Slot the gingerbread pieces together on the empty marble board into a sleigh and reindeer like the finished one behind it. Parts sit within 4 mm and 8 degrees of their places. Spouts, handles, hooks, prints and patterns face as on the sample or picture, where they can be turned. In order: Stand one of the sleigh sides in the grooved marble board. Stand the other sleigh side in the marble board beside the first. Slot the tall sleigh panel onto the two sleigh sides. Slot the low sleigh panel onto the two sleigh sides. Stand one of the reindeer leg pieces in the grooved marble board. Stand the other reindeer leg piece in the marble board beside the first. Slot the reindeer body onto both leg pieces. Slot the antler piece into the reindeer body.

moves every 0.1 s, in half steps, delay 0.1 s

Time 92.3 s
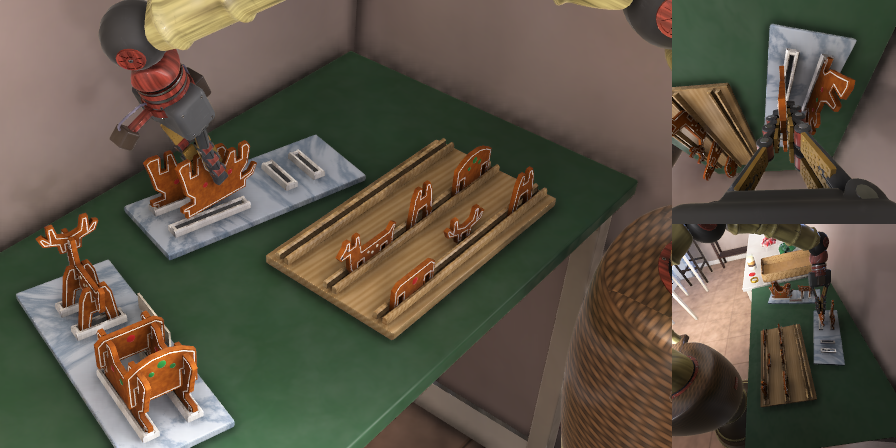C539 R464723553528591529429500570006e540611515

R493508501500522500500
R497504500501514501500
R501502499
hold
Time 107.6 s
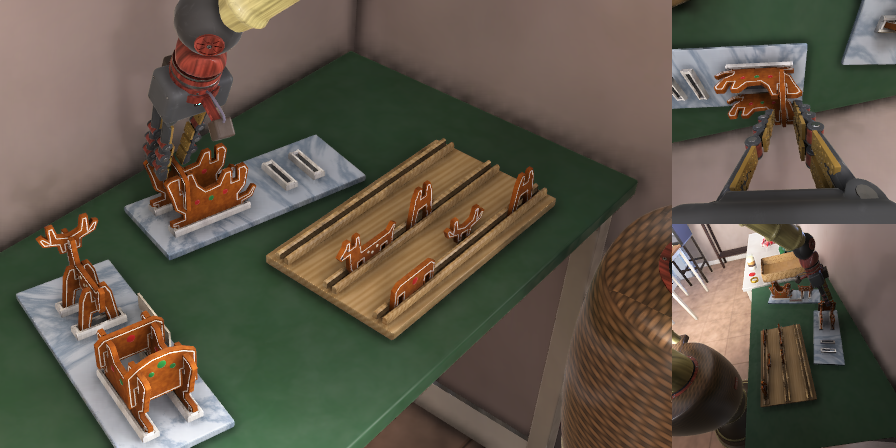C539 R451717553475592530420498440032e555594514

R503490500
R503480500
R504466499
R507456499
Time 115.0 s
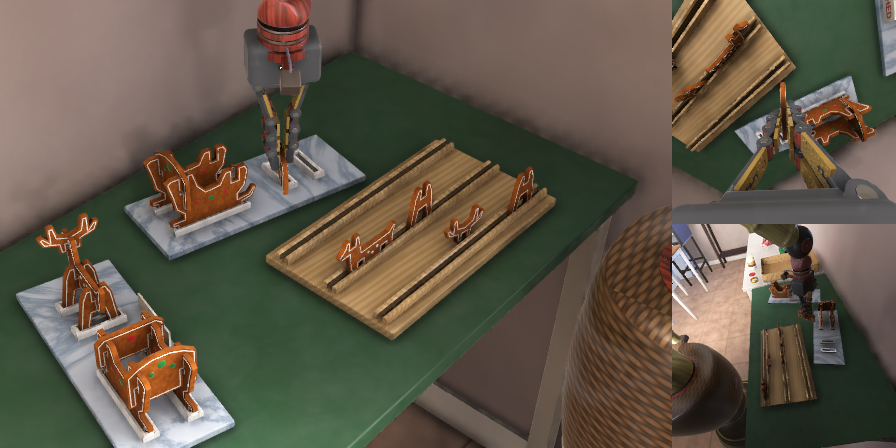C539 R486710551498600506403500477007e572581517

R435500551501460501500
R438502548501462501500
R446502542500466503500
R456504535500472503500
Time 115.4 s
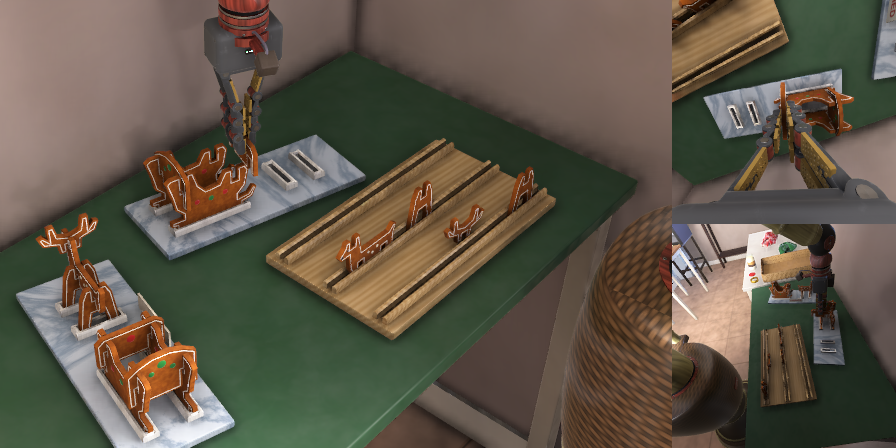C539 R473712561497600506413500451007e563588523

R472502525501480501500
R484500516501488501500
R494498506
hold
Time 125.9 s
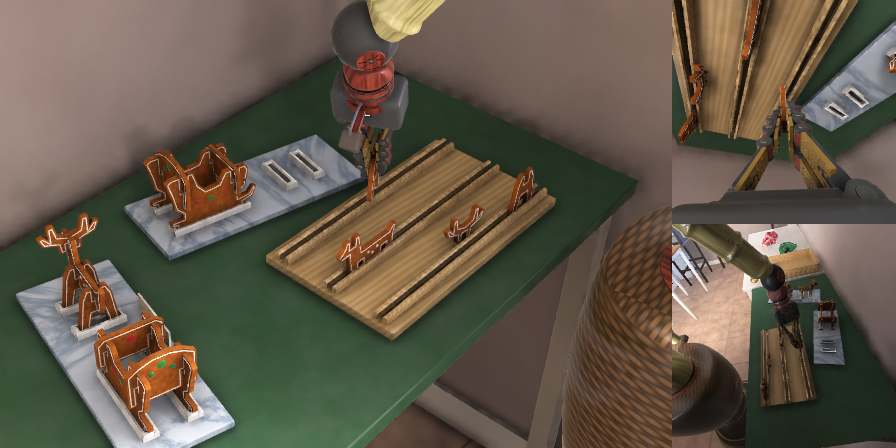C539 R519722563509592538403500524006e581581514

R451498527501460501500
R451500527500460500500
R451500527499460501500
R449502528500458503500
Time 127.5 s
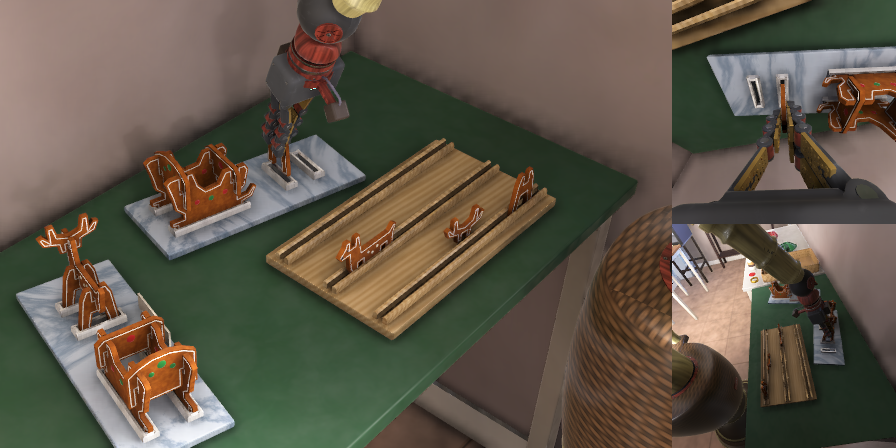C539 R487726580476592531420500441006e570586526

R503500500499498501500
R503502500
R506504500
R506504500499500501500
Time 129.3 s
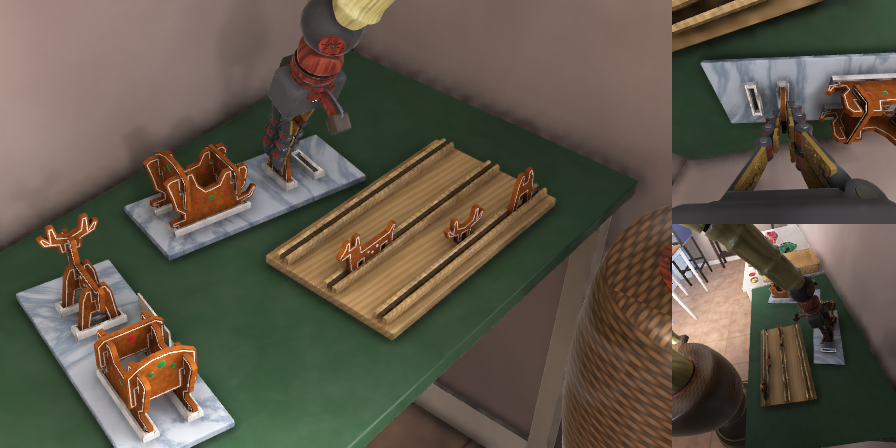C539 R487731580475592530420498440011e568588528

hold
hold
hold
R503490500
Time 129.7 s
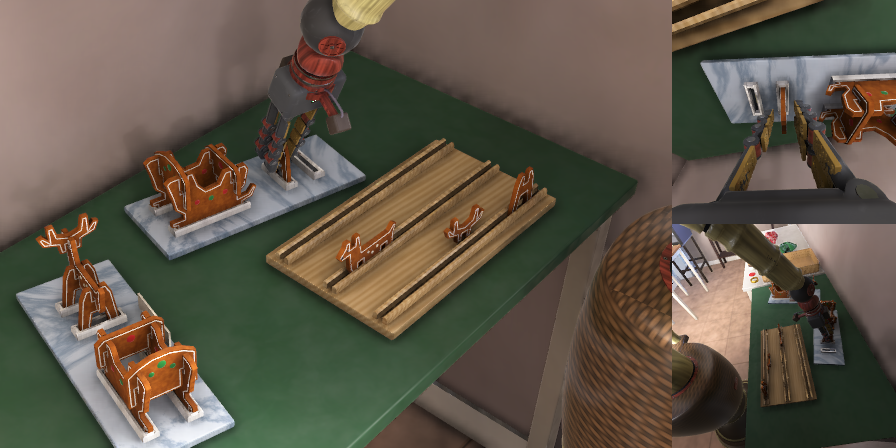C539 R487731580475592530420498440032e568588528

R503476500
R504456499
R507438499501502501500
R520434497500508500500
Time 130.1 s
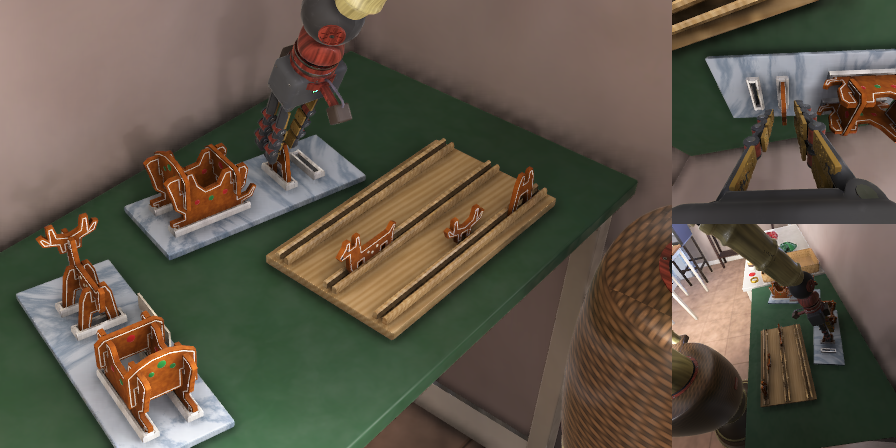C539 R487725580475592530420498440032e570586527

R537438494500516500500
R554454492500524500500
R568476489500530500500
R579492489499534499500
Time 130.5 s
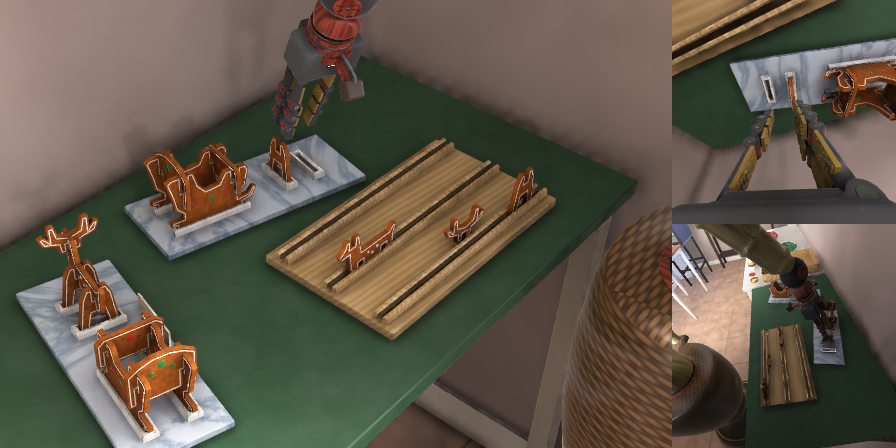C539 R495715578479592533413498450032e578579522

R586498487499538499500e525486486
R591498486499540499500e527486484
R592498484500540500500e530488484
R592500484499540499500e528492486
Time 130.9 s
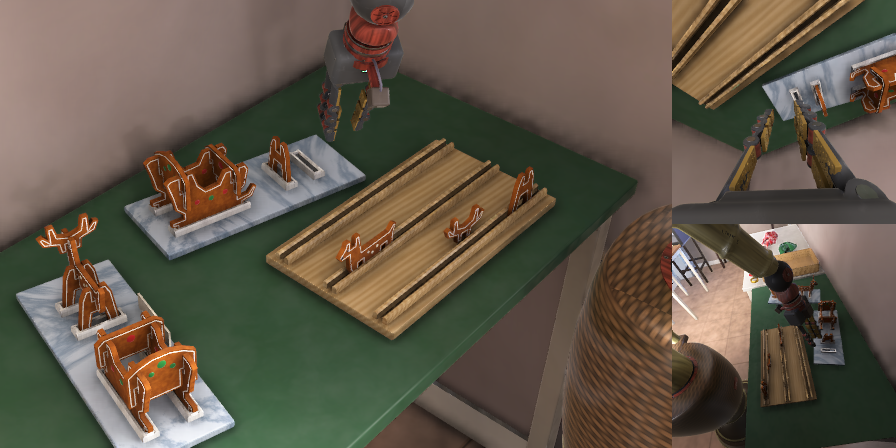C539 R512715576488592537403498474032e586575519

R591496486499540499500
R589496484499540499500
R592500484499540499500
R592500484500540497500
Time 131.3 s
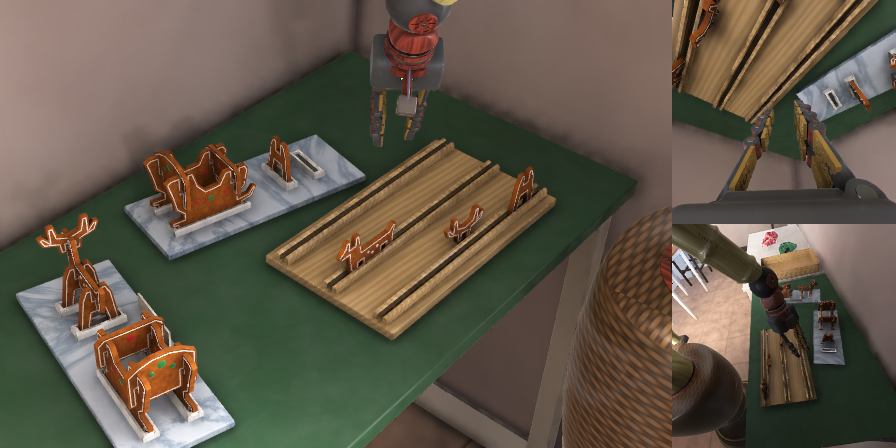C539 R530715573499593538400498502032e594573515

R591500486500540497500
R589502484499540499500
R589504484499540499500
R591504483499540499500
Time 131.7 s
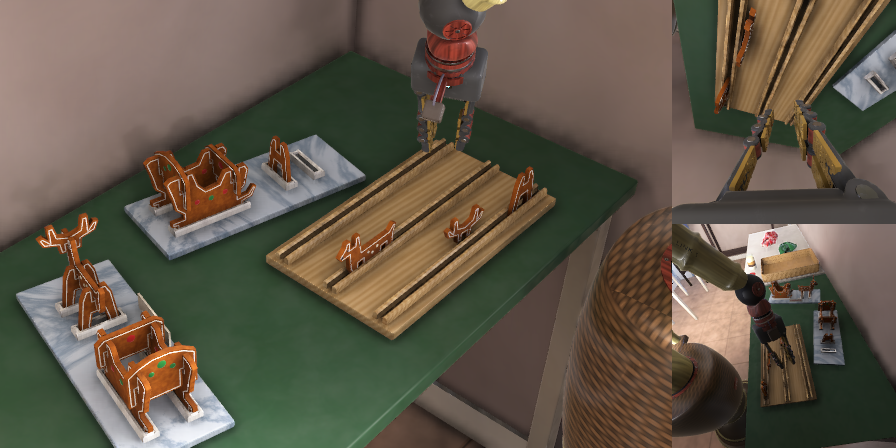C539 R547715570509593536404498529032e601571512

R591502483499540499500
R585502486499538499500
R581502487499536499500
R568502489499530499500
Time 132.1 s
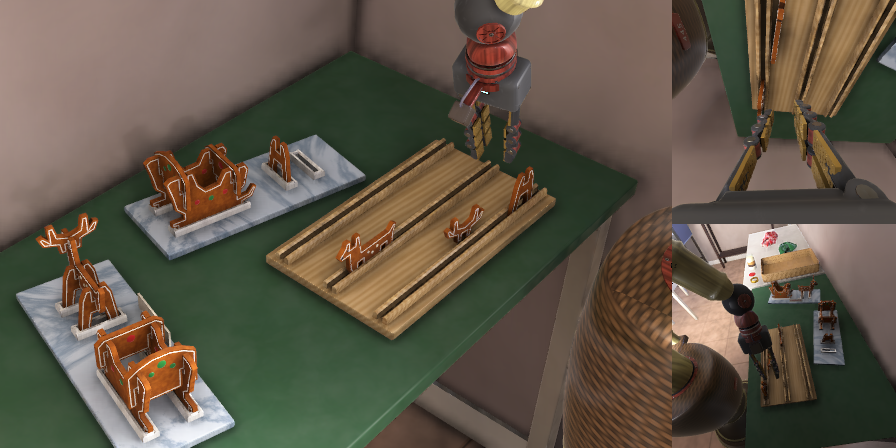C539 R565716566519593532416499554032e607570510

R552502490500524500500
R535502493500516500500
R518500499
hold
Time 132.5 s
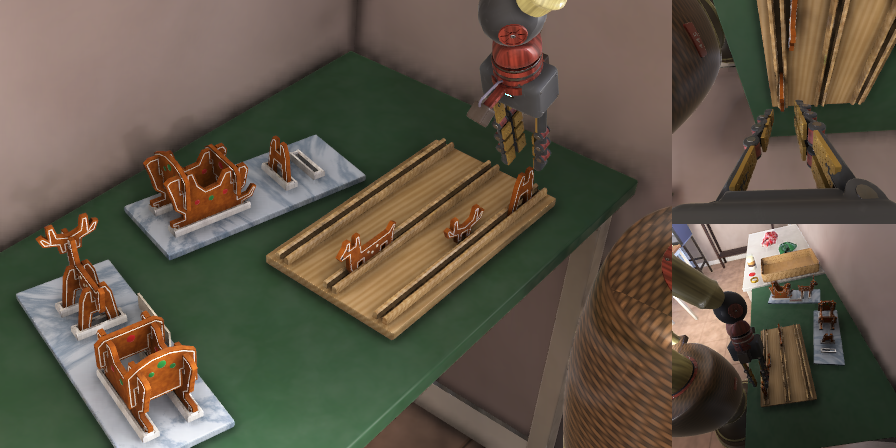C539 R574717565523593528425499566032e611570509

R503498500
hold
hold
hold
R503506500
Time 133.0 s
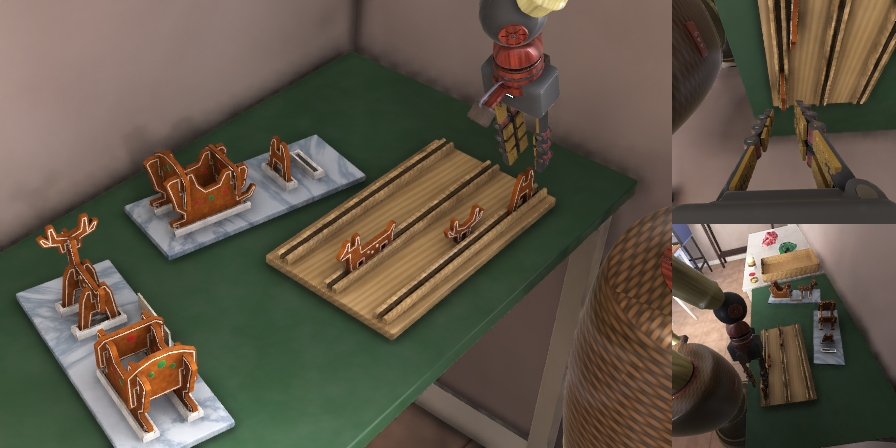C539 R574717565524593528425499566032e611570510

R503518500
R503532500500500497500
R501538501
R501536501
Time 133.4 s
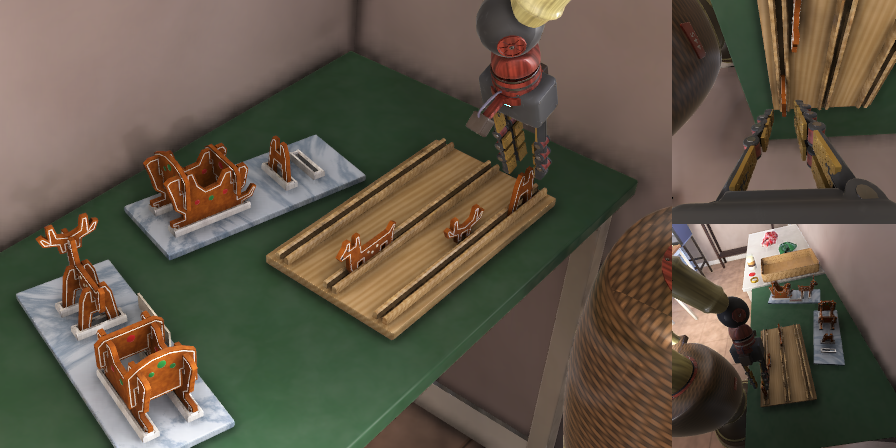C539 R574722565525593528425500566032e609572511

R503530500
R503520500
R503512500
hold
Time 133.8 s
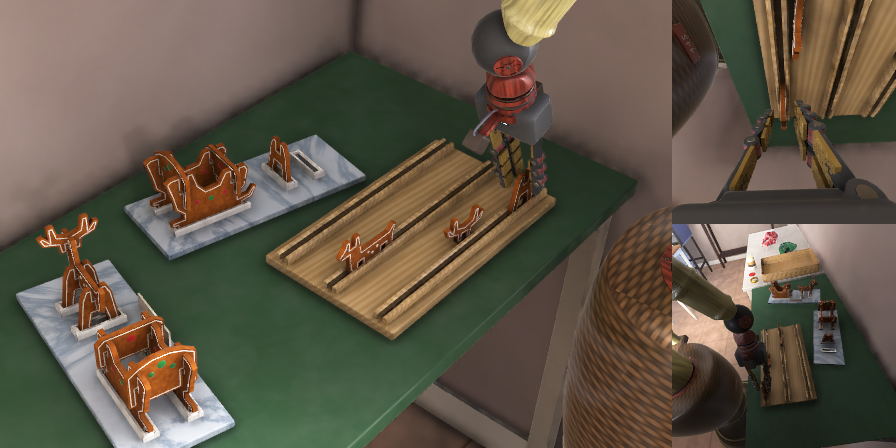C539 R574728565525593528425501566032e604575514

R503500500
hold
R503498500500500500476
hold
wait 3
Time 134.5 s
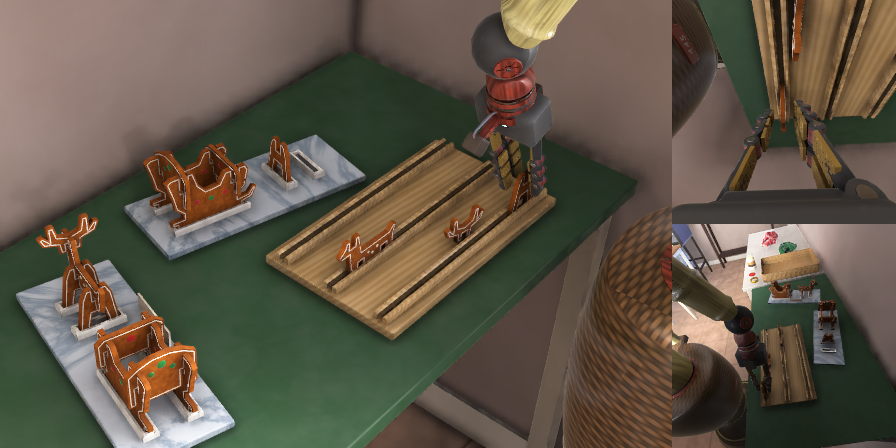C539 R574729565525593528425500566031e603576515

hold
hold
hold
hold
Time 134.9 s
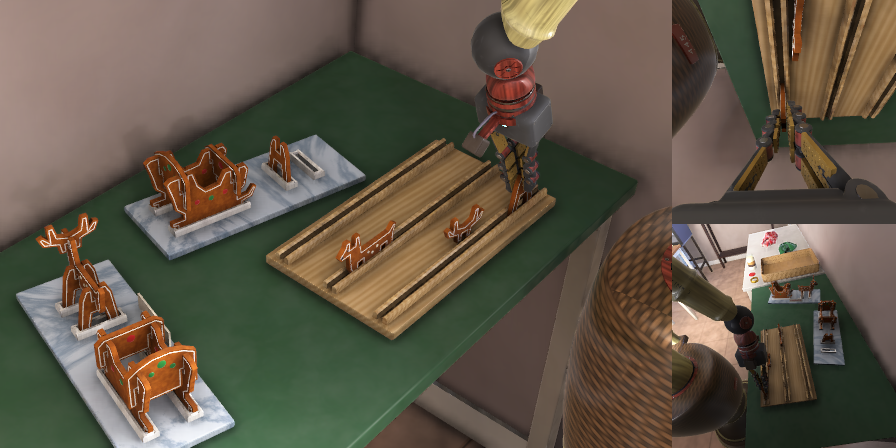C539 R574729565525593528425500566006e603575515

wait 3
R503486500
R503474500
R500462500
R493462501500496500500
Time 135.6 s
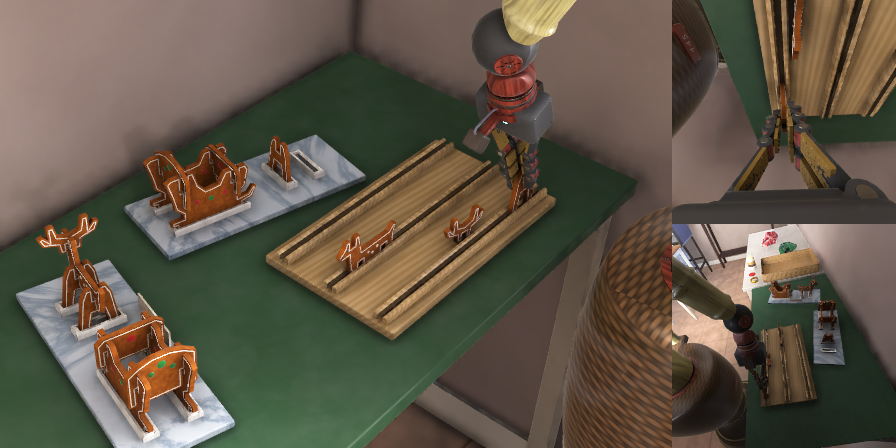C539 R574727565525593528425500566006e605574514

R479472507500488500500
R462486513500480500500
R445496518500472500500
R434498521500466500500
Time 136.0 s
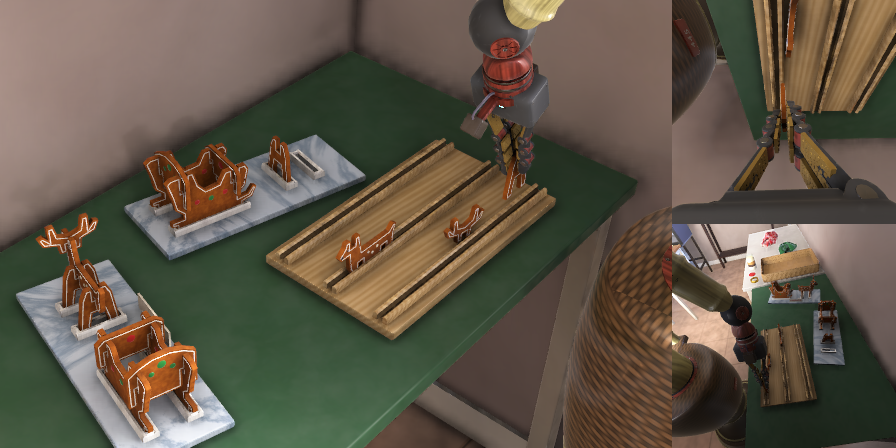C539 R570721566523593530420500560006e607572512

R426498523500462500500
R424496523501460501500e465506513
R422496524500458503500
R422496524500458503500
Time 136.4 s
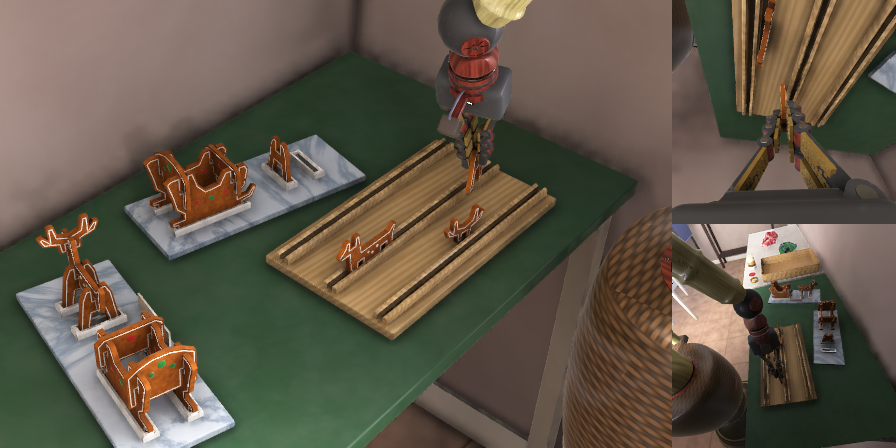C539 R555722570515592535408501538006e600574514

R422498524499458501500
R422498524500458500500
R422498524501458501500
R421500523500460503500
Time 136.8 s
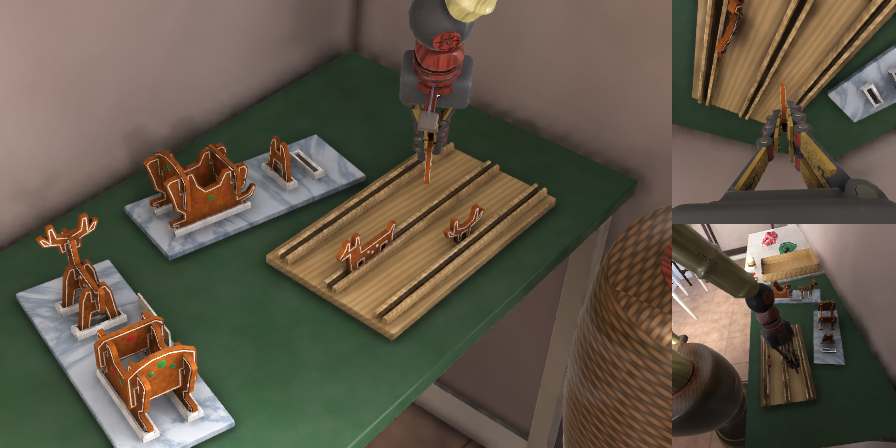C539 R539722575505593537401501510006e594575517

R422500524500460503500
R422500524500458503500
R422502524500458503500
R422502524499460501500
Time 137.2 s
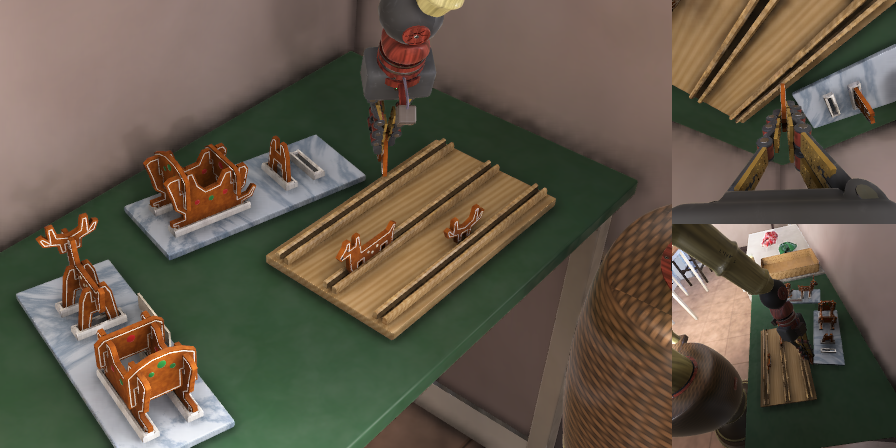C539 R522723580493593537402500482006e587578521

R424502523500460500500
R426504520501460501500
R434502518500464503500
R445502516500470503500
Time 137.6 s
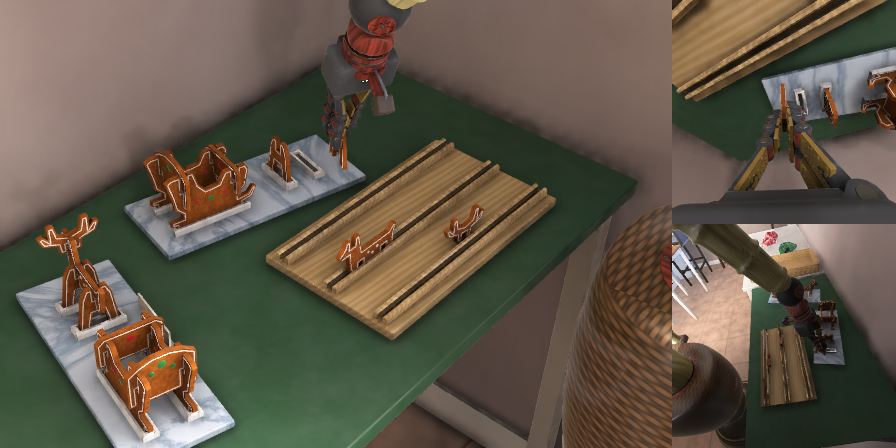C539 R506724584483593534411500455006e579580526

R462502513500478503500
R479502507499486501500
R493500504
hold
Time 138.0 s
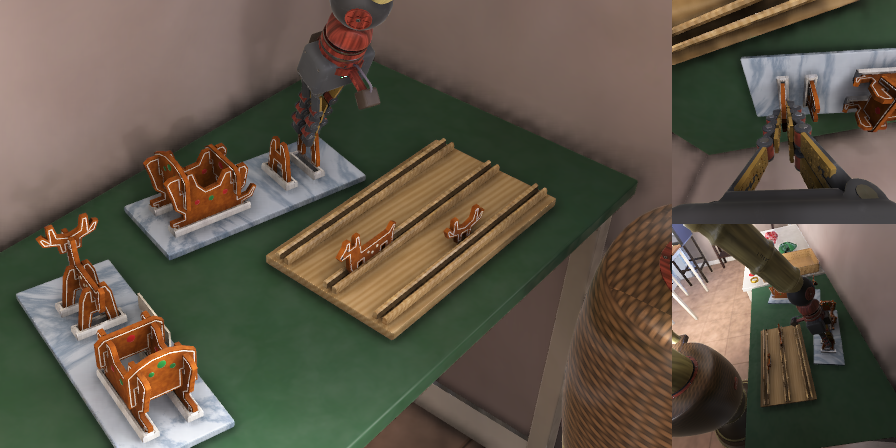C539 R497725587477593530419499441006e574582530

R503498500501500501500
hold
hold
hold
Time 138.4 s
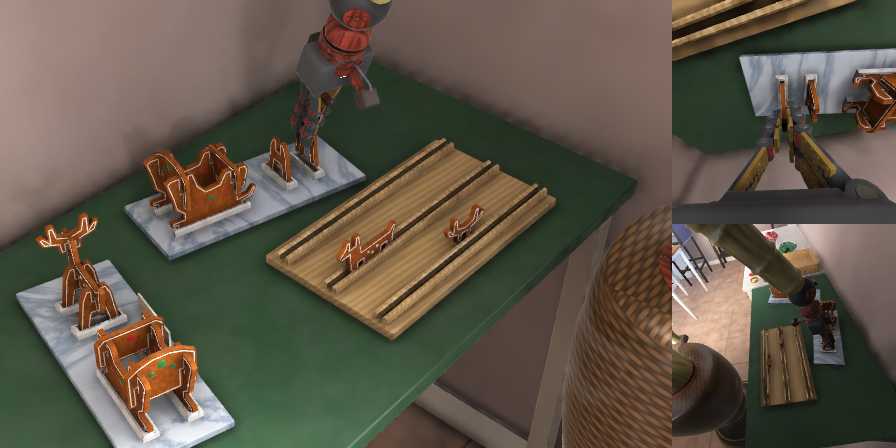C539 R497725587477593530420499440006e574582530

R503498500
R503502503499500501500
R503504503
R503504503499498501500
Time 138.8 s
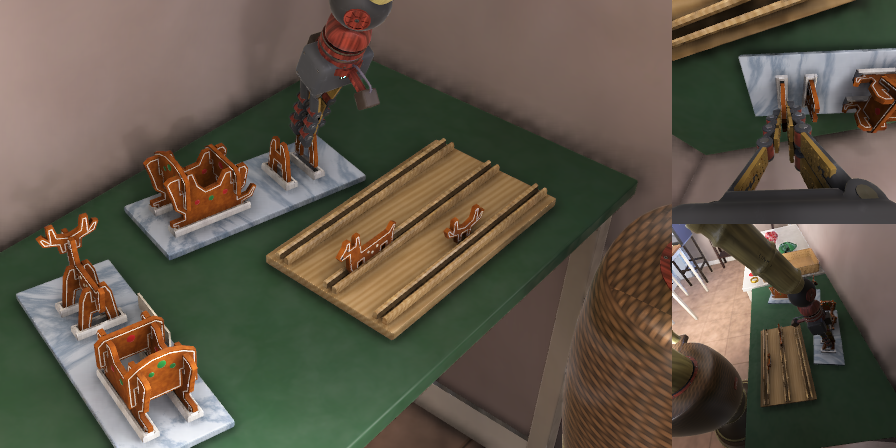C539 R497726587476593529420498440006e574583531

R503504500
R503506500
R503510500
R503510500
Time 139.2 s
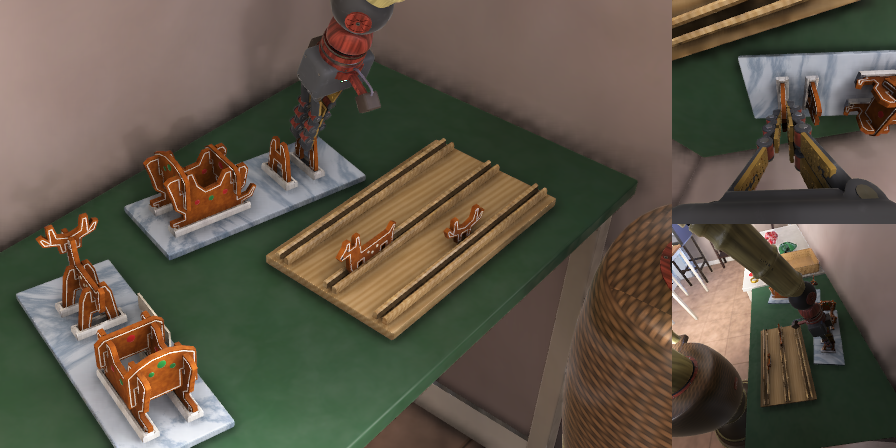C539 R497728587476593529420498440006e573583531

R503510500
R503506500
hold
hold
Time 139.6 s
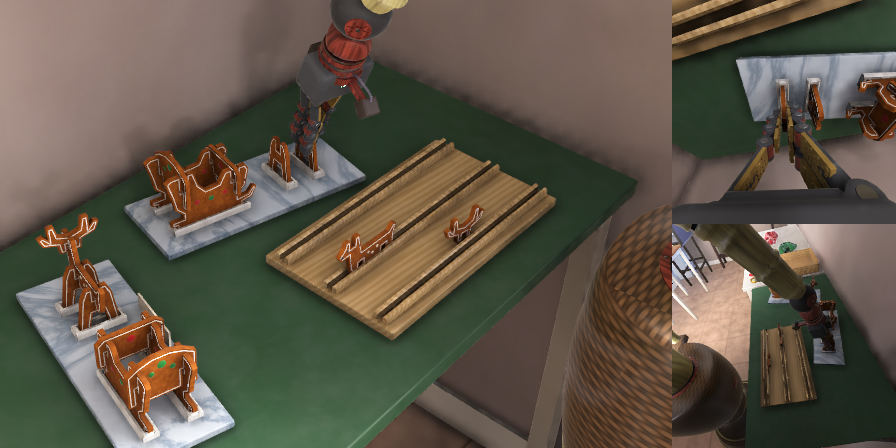C539 R497730588476593529420498440006e572585532

R503498500500500500525
hold
hold
hold
hold
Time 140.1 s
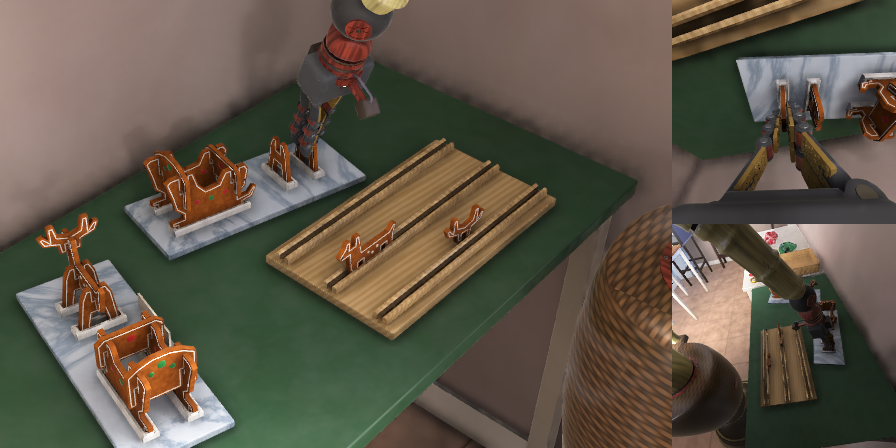C539 R497730587476593529420498440011e572585532

hold
hold
hold
R503494500
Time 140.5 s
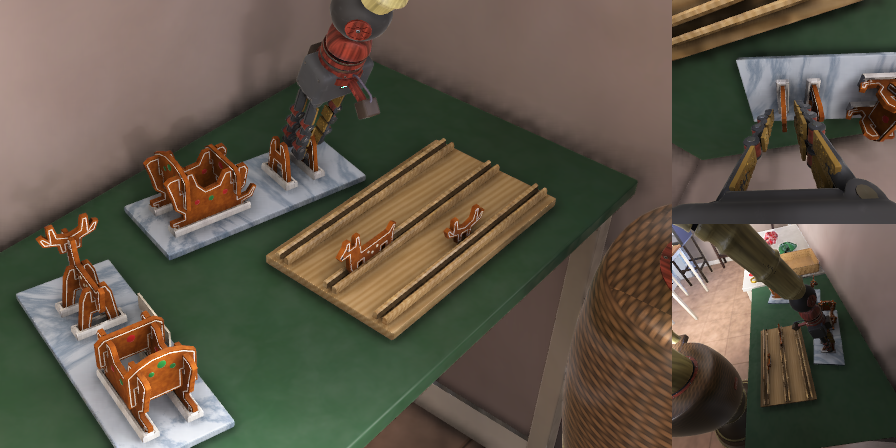C539 R497730588476593529420498440031e572585532

R501484499
R501468499
R503448497500502500500
R506436494500504500500
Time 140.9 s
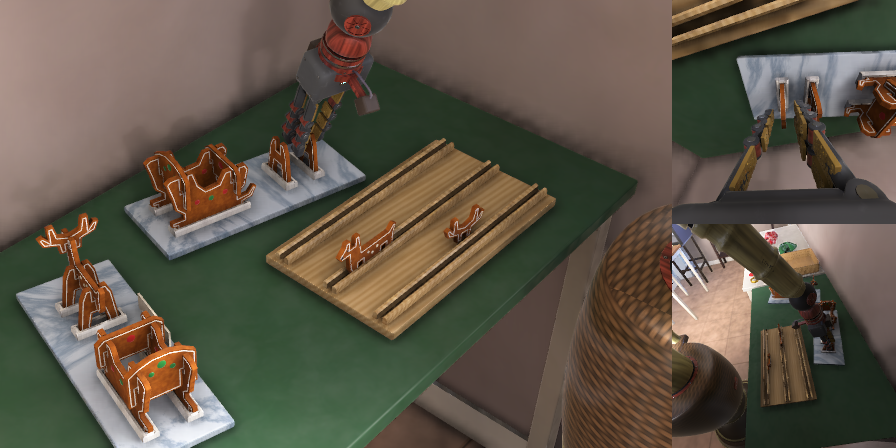C539 R496728587476593529420498440031e573583531

R507436484500512500500
R511450472500518500500
R511470458500526500500
R516488448500532500500
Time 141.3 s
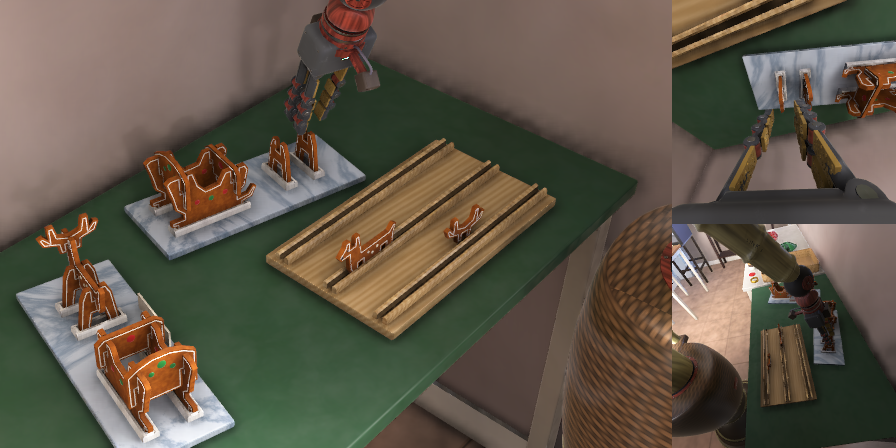C539 R498716584478593531416498446031e579577526

R518498442500538500500
R517496441500540500500
R517494438500540500500
R517496438500540500500
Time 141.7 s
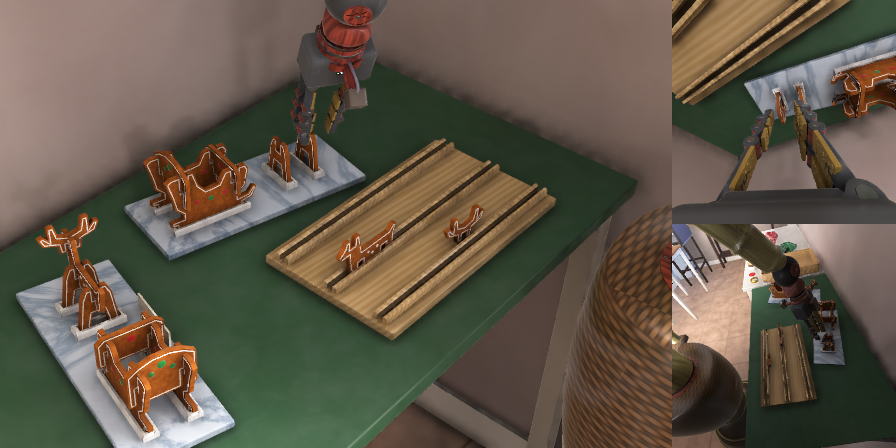C539 R500715573486592535405498468031e580577519

R517496438500540500500
R517498438500540500500
R518498436500538500500
R518500436499538499500
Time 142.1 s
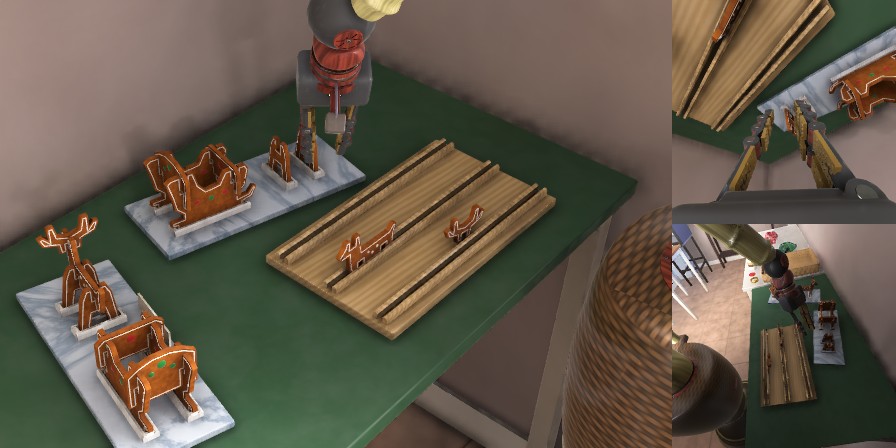C539 R503715560497592538400498495031e579577512

R518500436499540499500
R518500436499540499500
R518500436500540500500
R517500438500540500500
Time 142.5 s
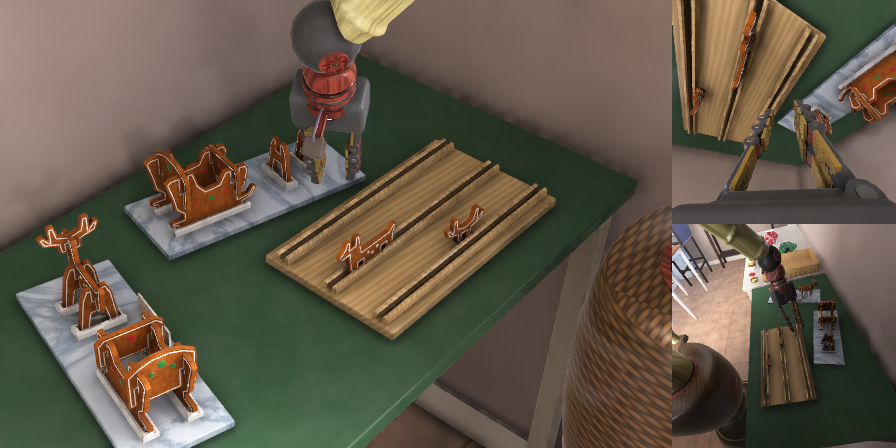C539 R507715547508592538403499522031e577578507

R517502438500540500500
R517502438497538500500
R517502441497536500500
R516500448499532499500
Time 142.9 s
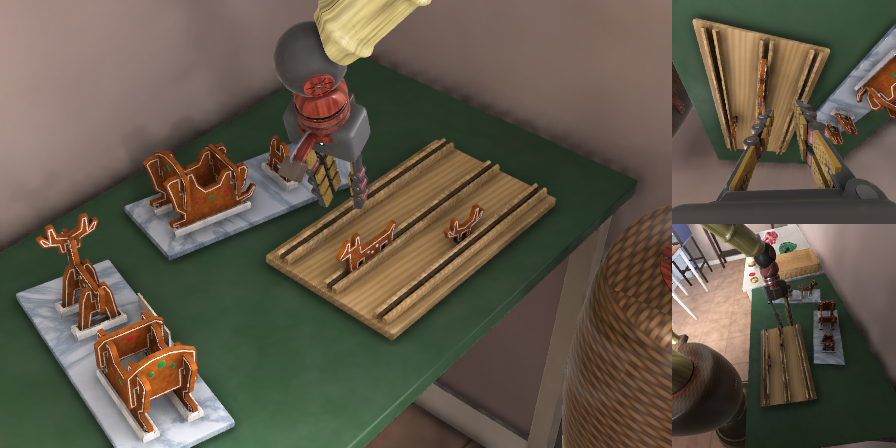C539 R510716534518592535412499548031e574579503

R513500459500526500500
R510500470500518500500
R507500484499512501500
R506500494
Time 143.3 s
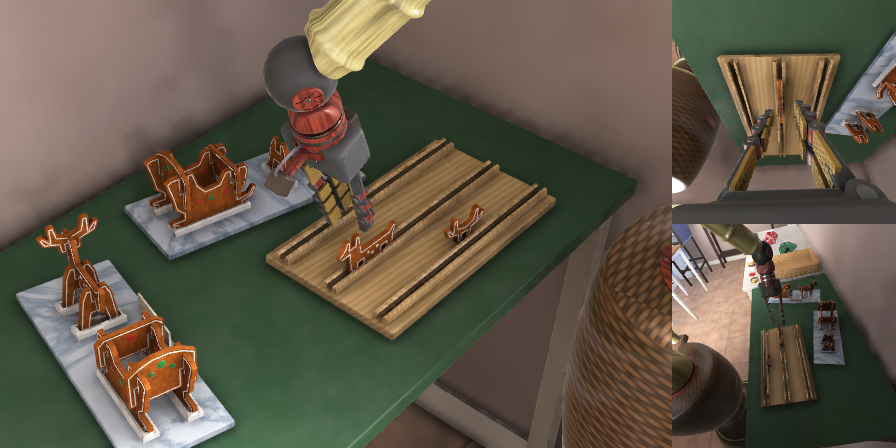C539 R512717525524592531423499564031e572580500

Re482498501
hold
hold
hold
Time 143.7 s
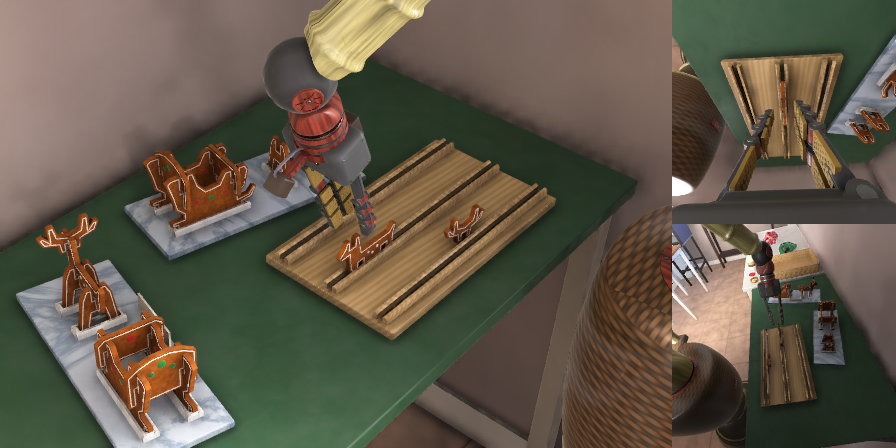C539 R512717524525592529424499566032e572580500

hold
R503508500
R503520500
R503534500500500497500
R501540501
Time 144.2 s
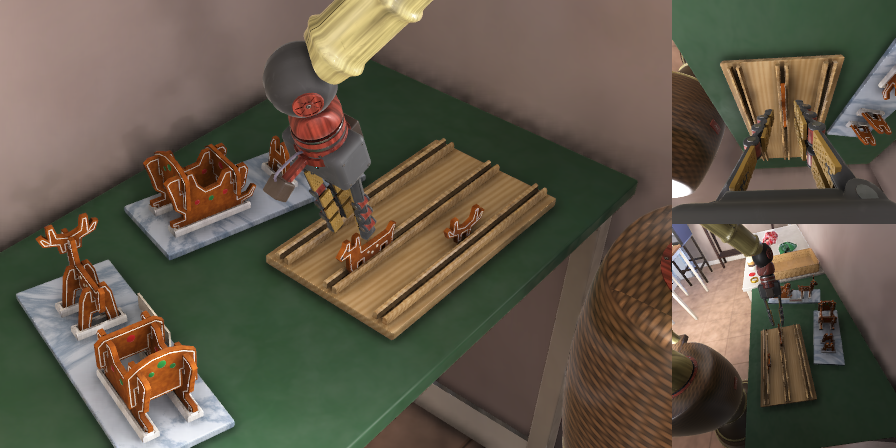C539 R512719524525592529424499565031e570581500

R501540501500498500500
R503532500
R504520499
R503512500
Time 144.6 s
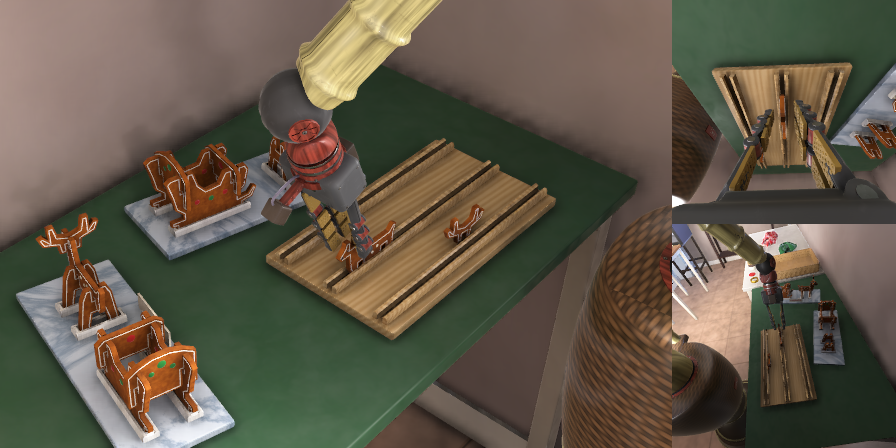C539 R512728525526592530424500565031e566585500

R503506500
hold
hold
R503496500500500500476
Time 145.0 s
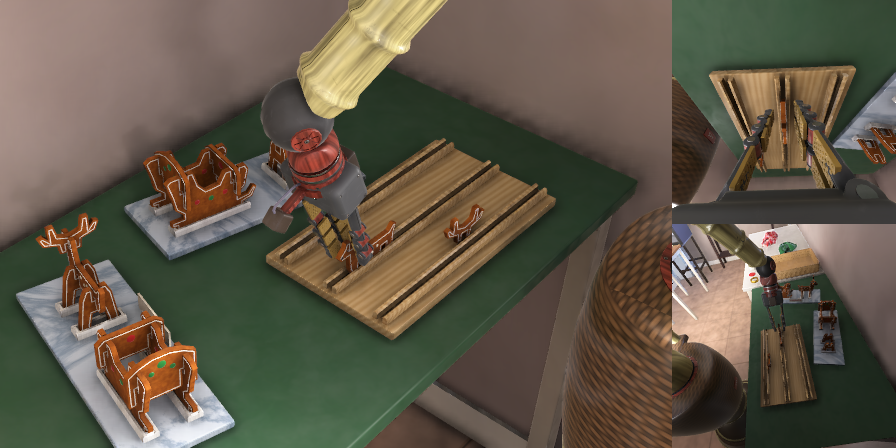C539 R512730524525592530424500565031e565586500

hold
hold
hold
hold
hold
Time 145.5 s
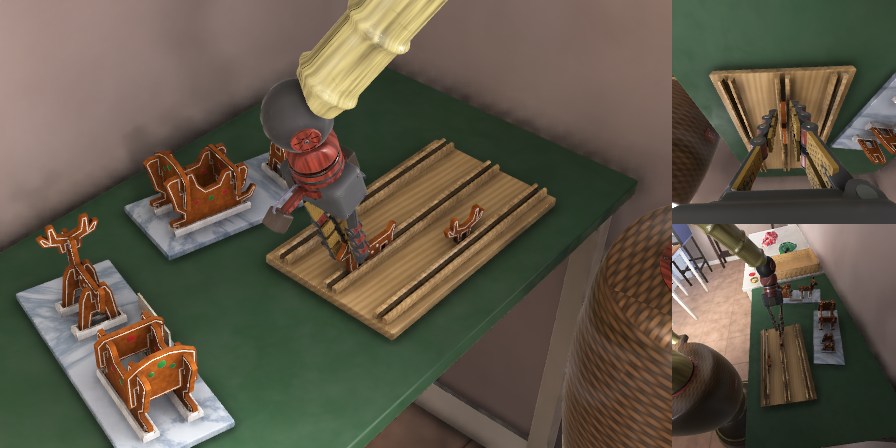C539 R512730524525592530424500565015e565586500

hold
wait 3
R503482500
R501466501
R501442504500498500500
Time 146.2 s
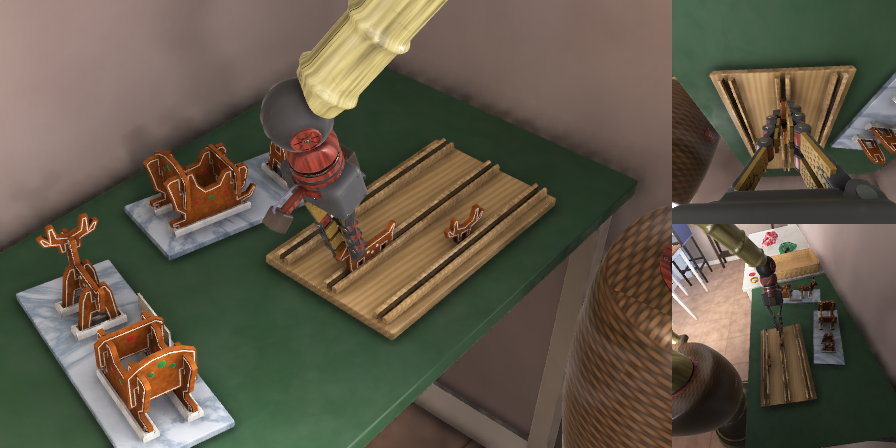C539 R512729524525592530424500565006e565586500

R503426506500494500500
R501418513500486500500
R500422520500478500500
R499442527500470500500
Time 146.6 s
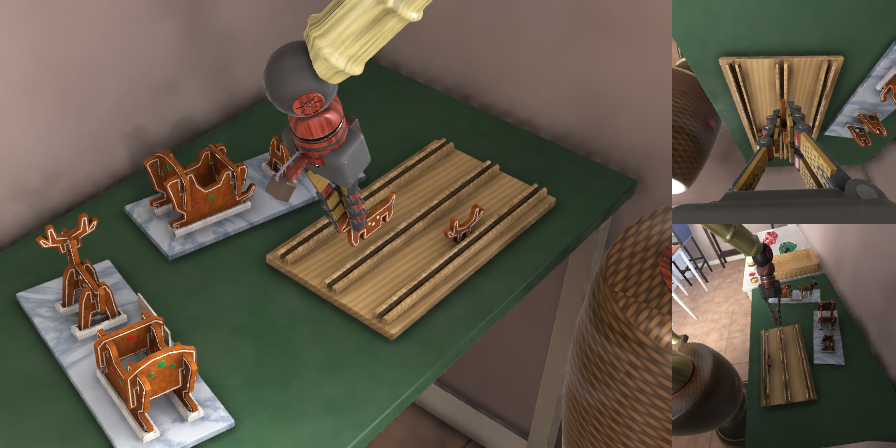C539 R512716526524592531421500561006e573579500

R499464530500464500500
R497484531501462499500
R496492533501460499500
R496498533500460500500
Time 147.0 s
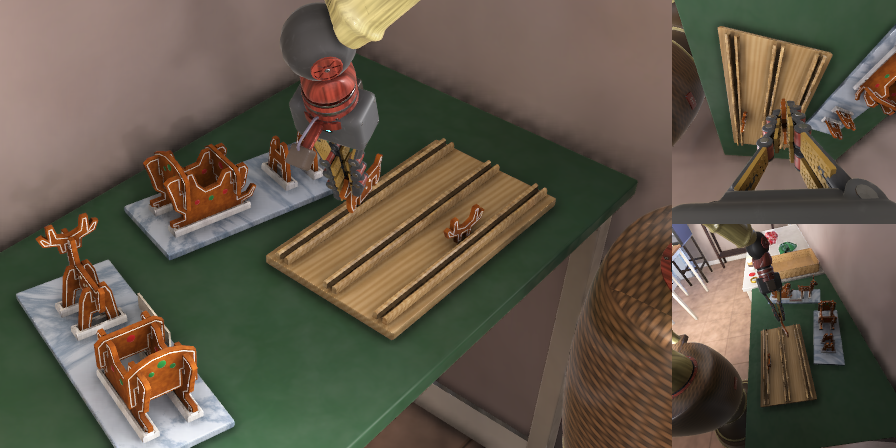C539 R511708531516592535409500541006e580574501

R496496533500460500500
R499496533500460500500
R497496531500460500500
R497496534500460500500
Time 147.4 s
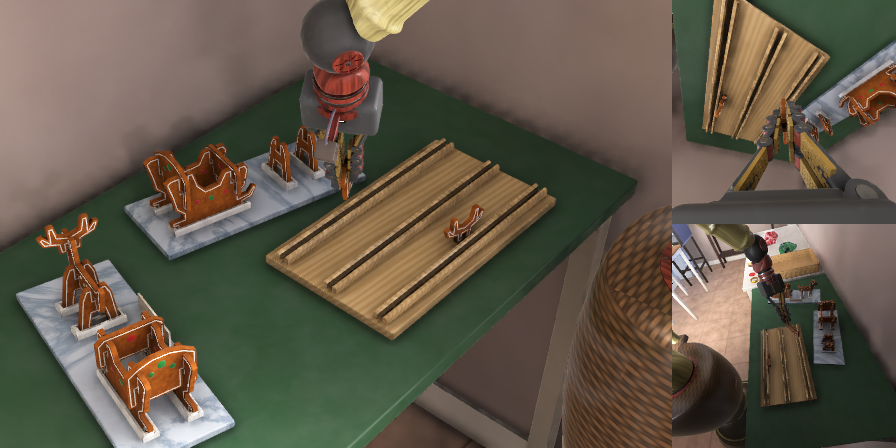C539 R510708538506592538401500514006e584573502

R496496533501460501500
R496496533501460501500
R497496531500460500500
R496496533500460500500
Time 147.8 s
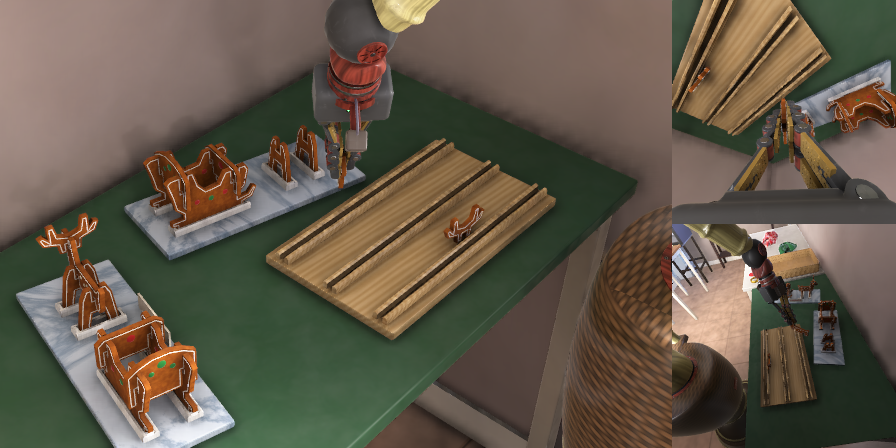C539 R508708545495592538401500486006e588571505

R499498533500460500500
R496496533500458500500
R497496531500460500500
R497496531500460500500
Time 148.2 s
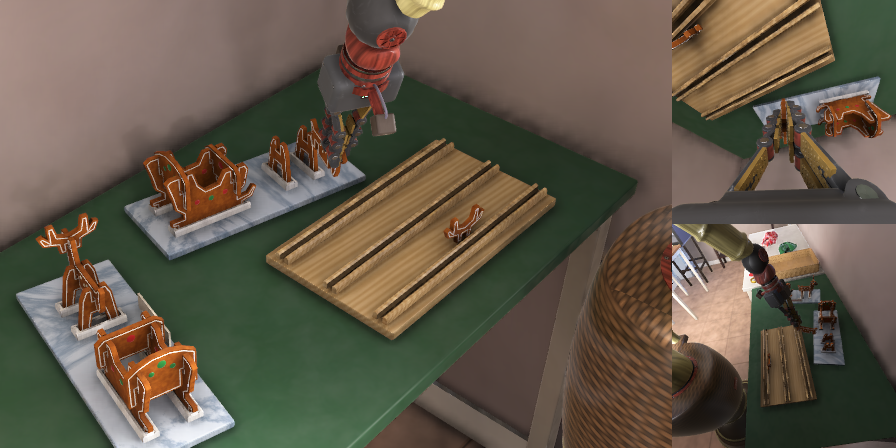C539 R507708551484592535409500458006e591570508

R499498533500460500500
R496496533500460503500
R497498531500460500500
R497496531500458500500
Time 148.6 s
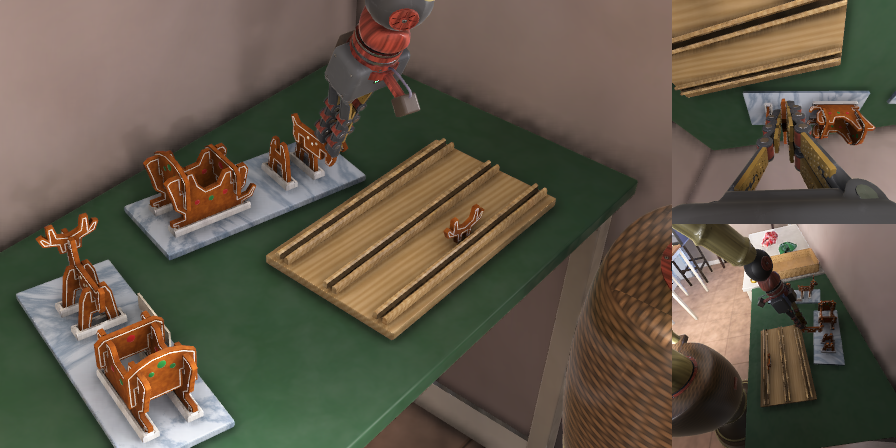C539 R506708558475592529424500435006e592568512

R499496530500458500500
R497496531500460500500
R497496528500462500500
R497496528500462500500
